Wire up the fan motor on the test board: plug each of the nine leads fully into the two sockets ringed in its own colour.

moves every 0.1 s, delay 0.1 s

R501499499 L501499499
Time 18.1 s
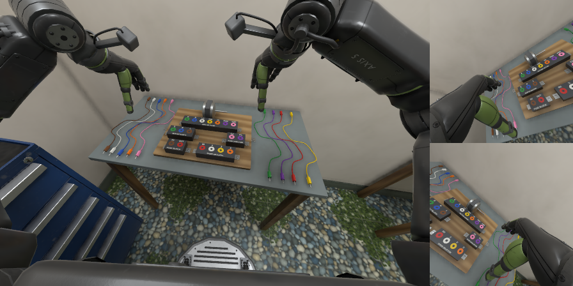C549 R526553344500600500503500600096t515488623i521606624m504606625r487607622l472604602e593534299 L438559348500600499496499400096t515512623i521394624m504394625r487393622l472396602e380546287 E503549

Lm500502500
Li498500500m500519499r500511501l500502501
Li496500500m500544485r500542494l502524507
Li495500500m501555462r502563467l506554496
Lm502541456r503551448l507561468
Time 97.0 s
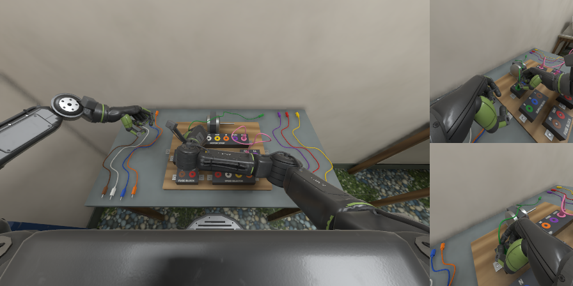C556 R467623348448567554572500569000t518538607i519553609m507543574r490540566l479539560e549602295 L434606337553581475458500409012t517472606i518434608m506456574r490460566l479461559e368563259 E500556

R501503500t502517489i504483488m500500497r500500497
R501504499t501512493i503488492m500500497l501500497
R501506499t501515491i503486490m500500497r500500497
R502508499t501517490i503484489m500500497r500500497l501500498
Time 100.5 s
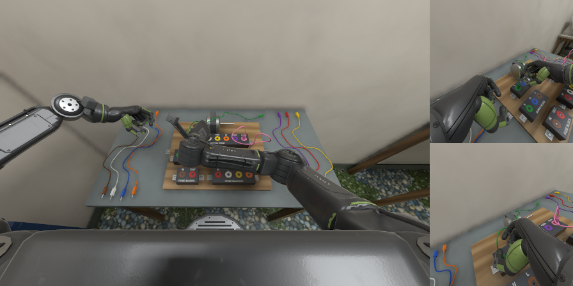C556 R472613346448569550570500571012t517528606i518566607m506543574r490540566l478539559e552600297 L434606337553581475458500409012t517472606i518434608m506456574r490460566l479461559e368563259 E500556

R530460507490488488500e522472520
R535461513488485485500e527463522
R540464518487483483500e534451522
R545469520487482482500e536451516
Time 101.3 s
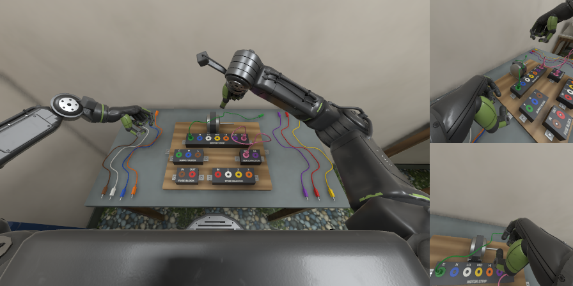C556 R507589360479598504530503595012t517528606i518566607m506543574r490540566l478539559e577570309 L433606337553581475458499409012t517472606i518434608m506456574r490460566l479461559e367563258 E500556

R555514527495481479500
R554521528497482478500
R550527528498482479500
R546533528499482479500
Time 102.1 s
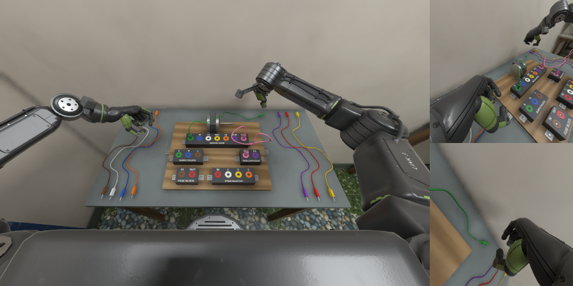C556 R550614385542591504478506597012t517528606i518566607m506543574r490540566l478539559e590567304 L433606337553581475458500409012t517472606i518434608m506456574r490460566l479461559e367563258 E500556

R515549514505485485500
R510541509504489489500
R505530505503493493500
R501518501502496496500
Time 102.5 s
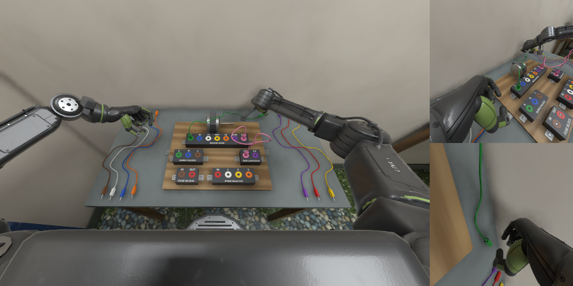C556 R557633391558579518462508592012t517528606i518566607m506543574r490540566l478539559e587574303 L433606337553581475458499409012t517472606i518434608m506456574r490460566l479461559e367562258 E500556

R500509499
R500503499
Re499497501
hold
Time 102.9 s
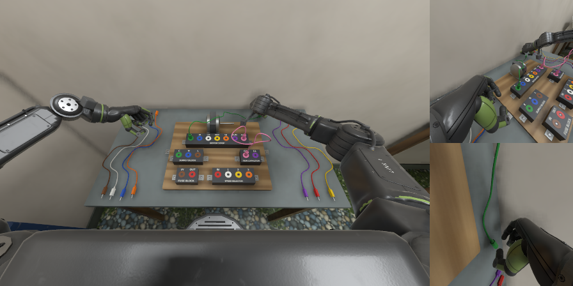C556 R557637392560578520460508591012t517528606i518566607m506543574r490540566l478539559e586577303 L433606337553581475458500409012t517472606i518434608m506456574r490460566l479461559e367563258 E500556

hold
R501500499
R501502498
R501504498500501500500
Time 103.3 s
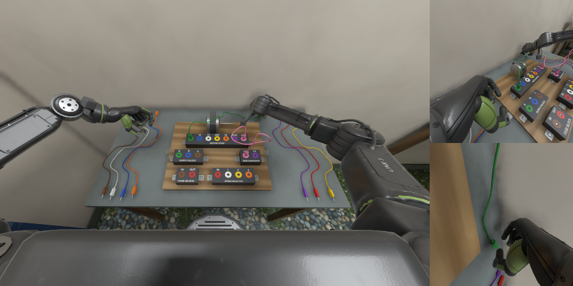C556 R557638392560578520460507591012t517528606i518566607m506543574r490540566l478539559e586576303 L433606337553581475458499409012t517472606i518434608m506456574r490460566l479461559e367563258 E500556

R502504498
R501504498500501500500
R501505499
R500505499
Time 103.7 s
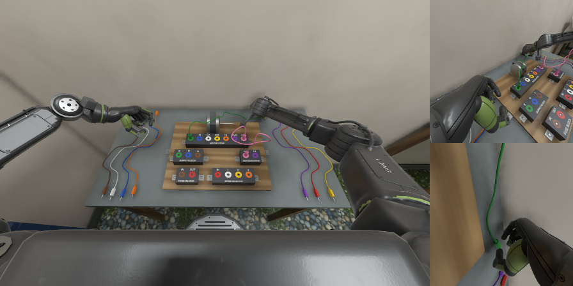C556 R558640391560578519461508592012t517528606i518566607m506543574r490540566l478539559e585577303 L433606337553581475458499409012t517472606i518434608m506456574r490460566l479461559e367563258 E500556

R501505499
R501504499
R501504499
R501505499
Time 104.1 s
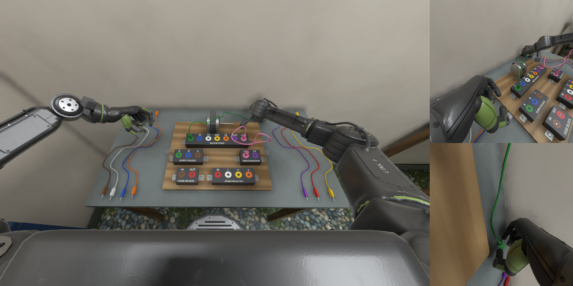C556 R558642391560578519461508592012t517528606i518566607m506543574r490540566l478539559e584579303 L433606337553581475458500409012t517472606i518434608m506456574r490460566l479461559e367563258 E500556

R501505499
R501499499
R501498498i500500501
Ri500500501
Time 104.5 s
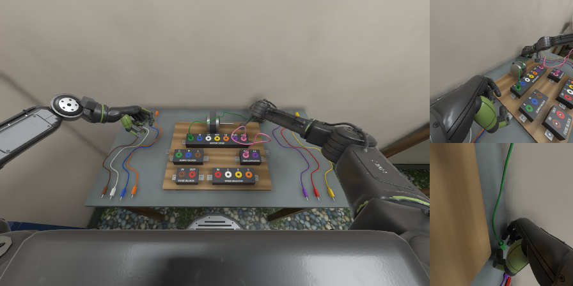C556 R558643392560578519461507592011t517528606i518566607m506543574r490540566l478539559e584579303 L433606337553581475458500409012t517472606i518434608m506456574r490460566l479461559e367563259 E500556

R501499499
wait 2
R502500500t500505500i500495500
R503501500
Ri500495500
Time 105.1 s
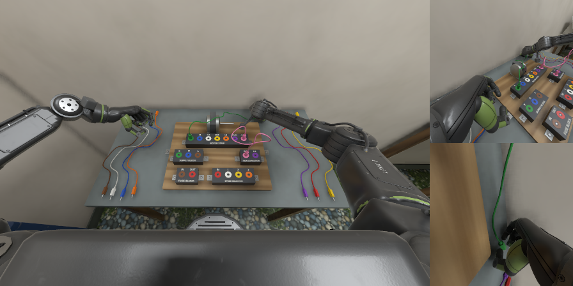C556 R558643392560578519461507592010t517529606i518565608m506543574r490540566l478539559e584579303 L433606337553581475458500409012t517472606i518434608m506456574r490460566l479461559e367563258 E500556

Ri500495500
R502500499t500501500
Rt500502500i500495500
Rt500499500i500499500
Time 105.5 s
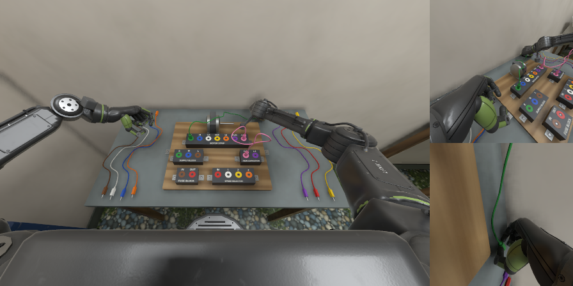C556 R558643392560578519461507592003t517533607i518560608m506543574r490540566l478539559e584579303 L433606337553581475458500409012t517472606i518434608m506456574r490460566l479461559e367563258 E500556

Rt501509495i502491495m500500498r500501499l501500499
Rt503518488i504483488m500500497r500500497l501500497
Rt504525483i506477483m500500497
Ri505478484m500500497r500500497
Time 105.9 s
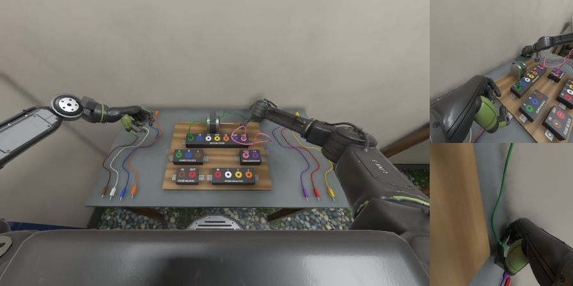C556 R558643392560578519461507592001t518534606i519558607m506543573r490540565l479539558e584579303 L433606337553581475458499409012t517472606i518434608m506456574r490460566l479461559e367563258 E500556

Rt502524485i505478485m500500497r500500497l500500498
Rt502524483i505478484m500500497l501501498
Rt502525482i505477483m500500497r500500497l500501498
Rm500500497r500500497l500501498
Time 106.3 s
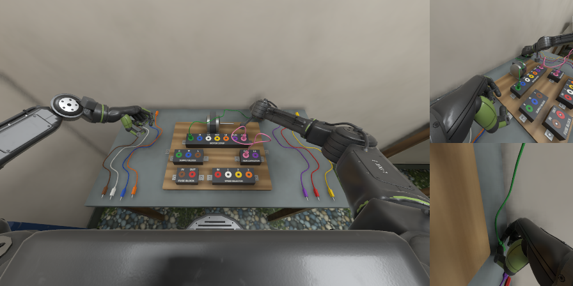C556 R558643392560578519461507592001t519535607i519558608m506543569r490540561l479540555e584579303 L433606337553581475458500409012t517472606i518434608m506456574r490460566l479461559e367563259 E500556

Ri505476482m500500497l500500498
R501499499m500500497r500501498l500501498
R501495499
R500488498500501501500t502524482i505477482m500501498r500501498l500501499
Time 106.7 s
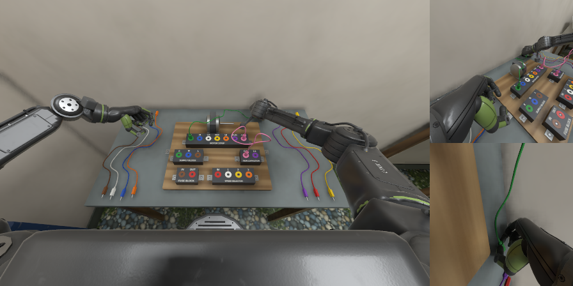C556 R558643392560578519461508592001t519535607i519558608m506544565r490540558l479541552e584579303 L433606337553581475458500409012t517472606i518434608m506456574r490460566l479461559e367563259 E500556

R499479498500501503500t501520486i504480486m500501498l500501498
R495469496499501505500t500516489i503484489m500501497r500501498
R493461495498501507500t500512492i502488492m500501498
R489457494497502510500t500511493i502488493r499501499
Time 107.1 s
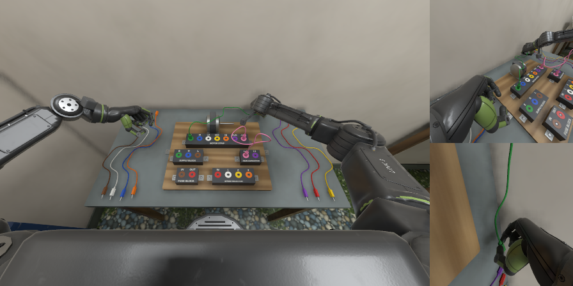C556 R557635391557580518462507592001t519535607i519558608m506545562r490541556l478542550e587576302 L433606337553581475458499409012t517472606i518434608m506456574r490460566l479461559e367563258 E500556

R484455493496503512500t500512493m500500501r499502500e506480504
R479456492496503514500t500512493
R473458492496504515500
R468463492495504516500l500500501
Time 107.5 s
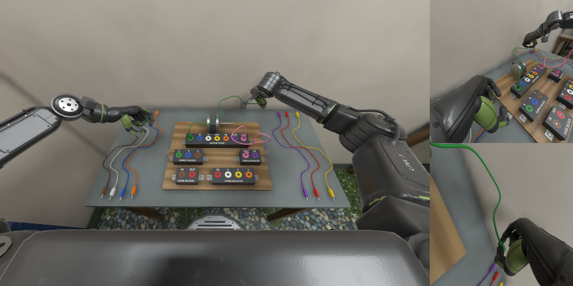C556 R549616388542590512464505593002t518534606i518558608m506545562r490543555l478542550e590568303 L433606337553581475458499409012t517472606i518434608m506456574r490460566l479461559e367563258 E500556

R462466492494503517500
R459470492495503517500
R458474492495503517500
R456479492496503517500e482497509
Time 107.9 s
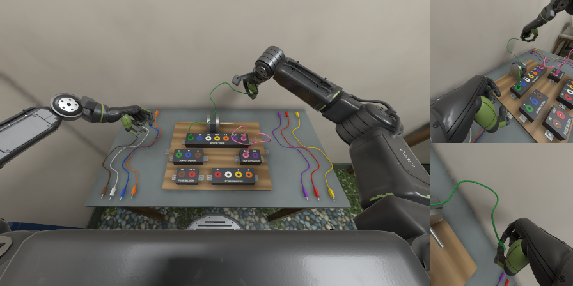C556 R532602384519598503468504595002t518534606i518558608m506545562r490543556l478542551e586564307 L433606337553581475458499409012t517472606i518434608m506456574r490460566l479461559e367563258 E500556

R454484493496504517500e481499508
R451488492496504517500
R450492491497503517500
R451495489497503517500
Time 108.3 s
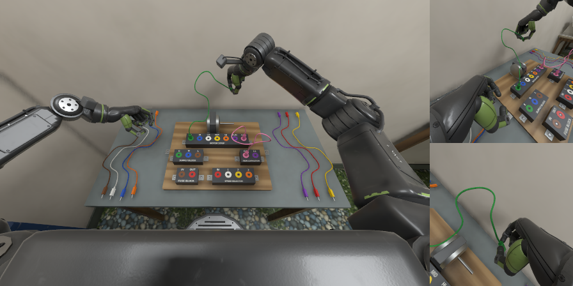C556 R510595381494600496472503596002t518534606i518558608m506545562r490543556l478542551e577564310 L433606337553581475458499409012t517472606i518434608m506456574r490460566l479461559e367563258 E500556

R452497486497503517500
R455498481497503517500
R456499475497502517500e488516498
R459500470497502516500
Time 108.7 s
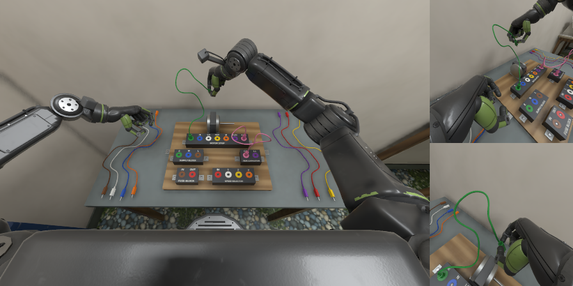C556 R488593375468594491476501597002t518534606i518558608m506545562r490543556l478542551e569570311 L434606337553581475458499409012t517472606i518434608m506456574r490460566l479461559e367563258 E500556

R461502466497502516500
R465502463497501515500
R468504460497500514500
R475506458497500513500
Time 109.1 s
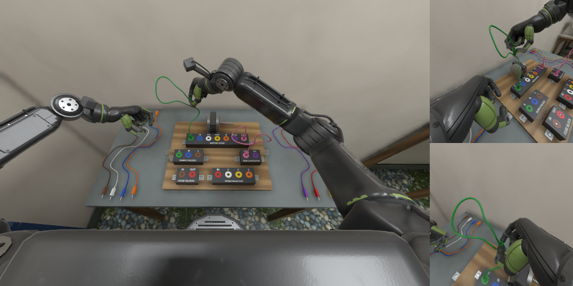C556 R469594360447584488479500598002t518534606i518558608m506545562r490543556l478542551e566580308 L434606337553581475458500409012t517472606i518434608m506456574r490460566l479461559e367563258 E500556

R481508454497499512500
R486511453498498511500
R490515455498498510500e505528478
R493521460498498509500t501513493i502487493e507527476
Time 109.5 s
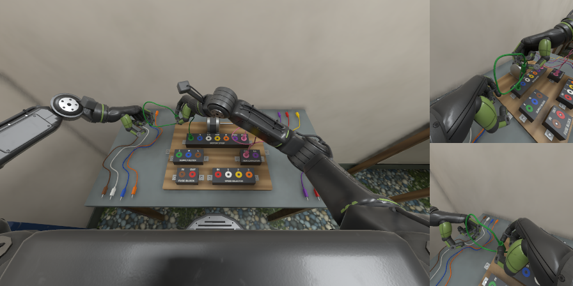C556 R460597341433572485478500598002t518534606i518558608m506545562r490543556l478542551e565593301 L434606337553581475458500409012t517472606i518434608m506456574r490460566l479461559e367563259 E500556

R496527468499499508500e507527474
R498532478499499506500
R500534486499499504500
R501531493i494491494
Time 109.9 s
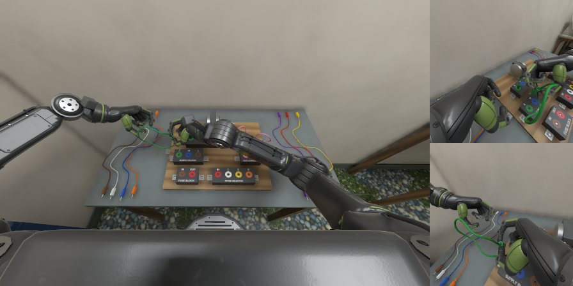C556 R457608327425564482476499597000t515536605i527555608m506545562r490543556l478542551e569604290 L434606337553581475458499409012t517472606i518434608m506456574r490460566l479461559e367563259 E500556

R501525497500500501500
R501516499
R502509499500500501500t504513494i499487492
R502503499
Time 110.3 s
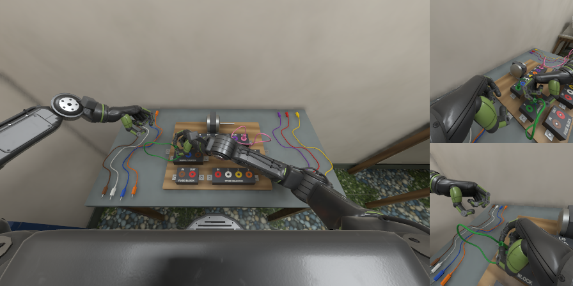C556 R457620326424562482476499597001t515535606i521557609m506545562r490543556l478542551e570609284 L434606337553581475458500409012t517472606i518434608m506456574r490460566l479461559e367563259 E500556

R501500499
hold
hold
hold
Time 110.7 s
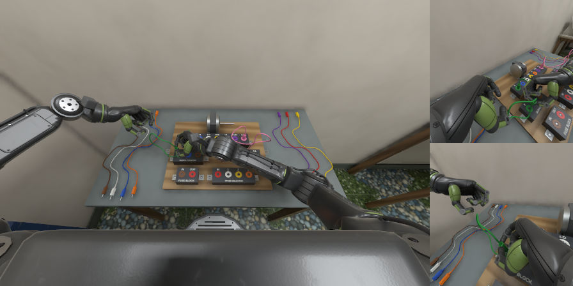C556 R457621326423561482476499597002t515534607i518557609m506545562r490543556l478542551e570610283 L434606337553581475458500409012t517472606i518434608m506456574r490460566l479461559e367563259 E500556

R501500499500500501500
R501503499498500504500
R501505500496500506500
R500506500496501507500
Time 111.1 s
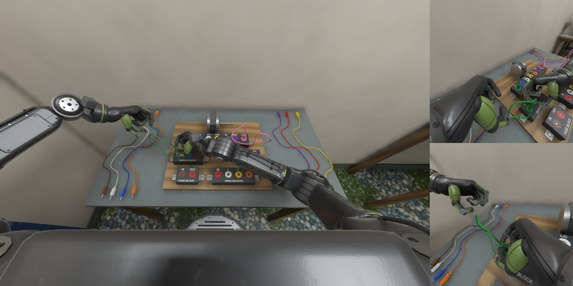C556 R457621325422559481476500597002t515534607i518557609m506545562r490543556l478542551e571610283 L434606337553581475458500409012t517472606i518434608m506456574r490460566l479461559e367563259 E500556

R500505499496501507500
R501504499
R501503500
R501502499500500501500
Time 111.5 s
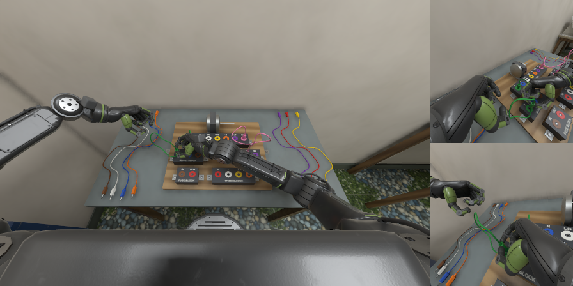C556 R456624326417551478477503597002t515534607i518557609m506545562r490543556l478542551e571611280 L434606337553581475458500409012t517472606i518434608m506456574r490460566l479461559e367563259 E500556

R501502499
R501502499
R501503499t504517490i504484489
R501502499t503515492i503486491
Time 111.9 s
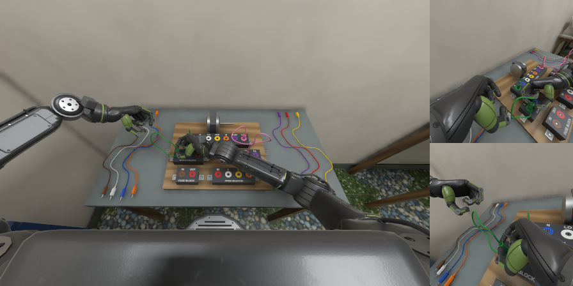C556 R456625326417551478477503597002t516534607i518557609m506545562r490543556l478542551e572612280 L434606337553581475458500409012t517472606i518434608m506456574r490460566l479461559e367563259 E500556

R501502499t503516491i503485490
Rt503519489i504483488
R501498499t504522486i505479485
Ri504479485
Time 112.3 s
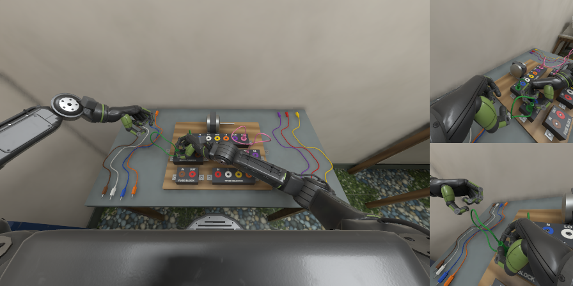C556 R456625326417551479477503597001t517534607i519557609m506545562r490543556l478542551e571612280 L434606337553581475458500409012t517472606i518434608m506456574r490460566l479461559e367563259 E500556

hold
hold
hold
hold
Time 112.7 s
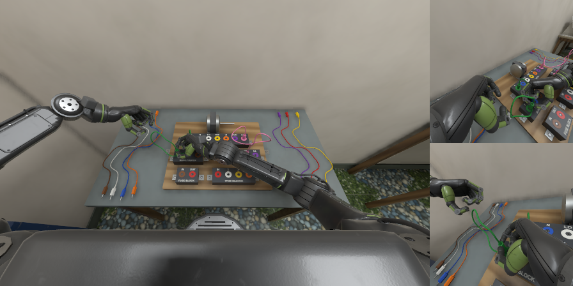C556 R456625326417551478477503597001t517534607i519557609m506545562r490543556l478542551e571612280 L434606337553581475458499409012t517472606i518434608m506456574r490460566l479461559e367563259 E500556

Rt503518489i504482488r500500499l500500499
Rt503514492i503486491m500501499
hold
Rt503516491i504484490m501500500l501500500
Rt503519489i504482488m500499501l501500501
Rt504522486i505480485r500500501
Rt504523485i505478484
Rt503520488i504481487m500501499r500501500
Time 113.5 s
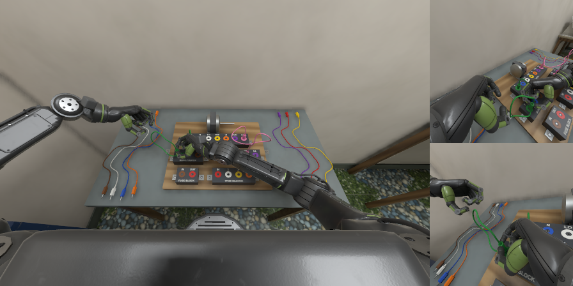C556 R456625326417551478477503597001t516534607i518557609m506545562r490543555l478542550e571612280 L434606337553581475458500409012t517472606i518434608m506456574r490460566l479461559e367563259 E500556

Rt503515492i503485491r500501499l500500499
Ri503486491
hold
Rt503516491i503485490m500499501l500500501
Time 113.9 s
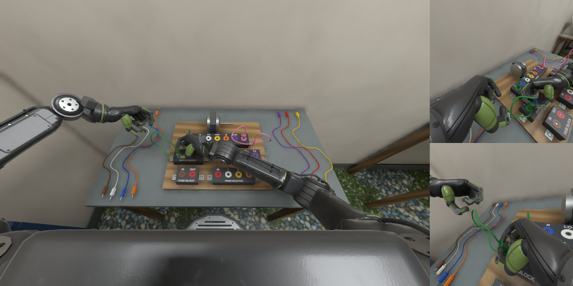C556 R456625326417551478477503597002t517534607i518557609m506546562r490544555l478542550e571612280 L434606337553581475458500409012t517472606i518434608m506456574r490460566l479461559e367563259 E500556

hold
Rt502514492i503486491r500499500
hold
hold
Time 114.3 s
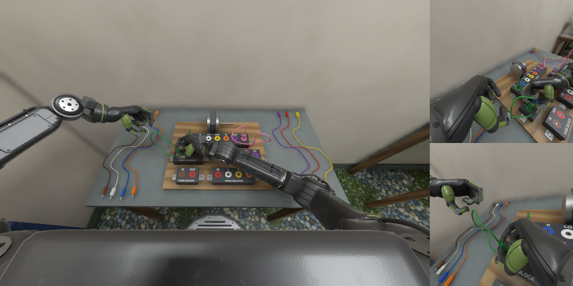C556 R456625326417551478477503597001t517534607i519557609m506545562r490544555l478542551e572612280 L434606337553581475458500409012t517472606i518434608m506456574r490460566l479461559e367563259 E500556

hold
hold
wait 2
R500502498
R500505498501499500500
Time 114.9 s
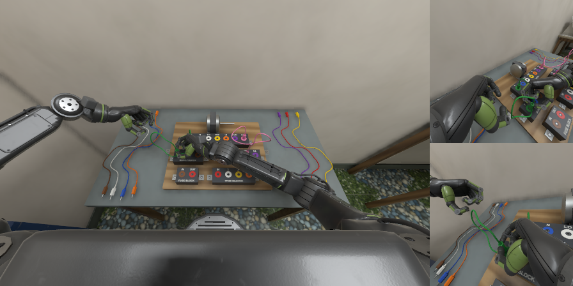C556 R456625326417551478477503597001t517534607i519557609m506545562r490543555l478542551e571612280 L434606337553581475458500409012t517472606i518434608m506456574r490460566l479461559e367563259 E500556

R501507498t503516491i503485490
R501508499t503518489i503483488
R501508499t503521487i504480486l501500500
Rt503523485i505478484
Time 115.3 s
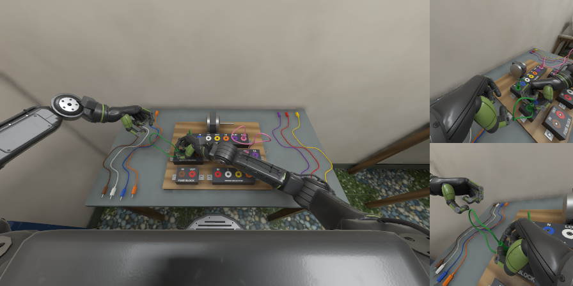C556 R456626326417551479476501597002t518534607i519557609m506545562r490543555l478542550e571612280 L433606337553581475458500409012t517472606i518434608m506456574r490460566l479461559e367563259 E500556

Rt503526483i505476482
Rt504528480i506475479
hold
hold
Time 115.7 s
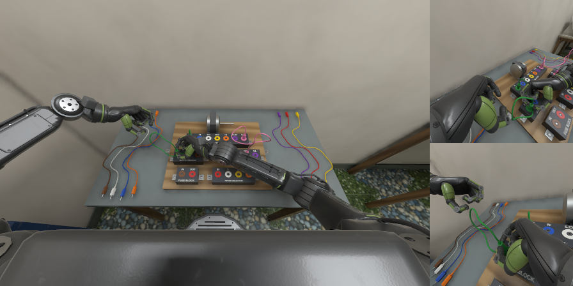C556 R456627326417552479476501597001t518535607i518557609m506545562r490543555l479542550e571612280 L433606337553581475458500409012t517472606i518434608m506456574r490460566l479461559e367563259 E500556

hold
hold
hold
hold
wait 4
